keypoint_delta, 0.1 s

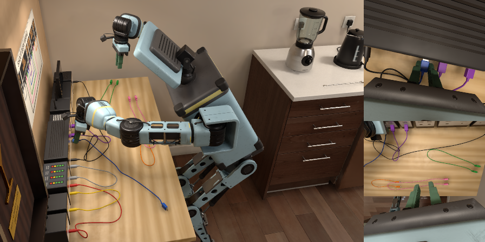R -277 864 1629, -13 99 -5, -42 -1 91, 23. L -461 1134 1357, -33 94 -8, -22 0 97, 19. Base. Camera 1184, 3 59 80, 100 -5 0

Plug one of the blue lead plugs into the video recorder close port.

R500500500 L495500499500500491496500509 B500500500
